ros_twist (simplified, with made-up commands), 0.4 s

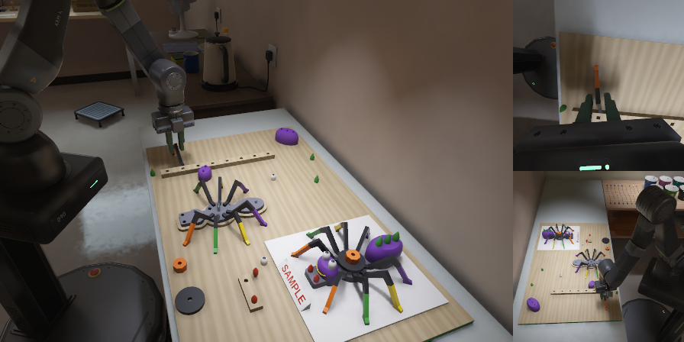R 315 271 864, -3 3 -100, 75 66 0, 21. Base. Camera 708 -548 1399, -14 81 -57, 98 19 2

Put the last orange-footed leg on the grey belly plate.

twist: {linear: {x: 0.000, y: -0.001, z: -0.010}, angular: {x: 0.00, y: 0.00, z: 0.00}}
gripper: {position: 0.000}
cmd_vel: {linear: {x: 0.000, y: 0.000}, angular: {z: 0.000}}
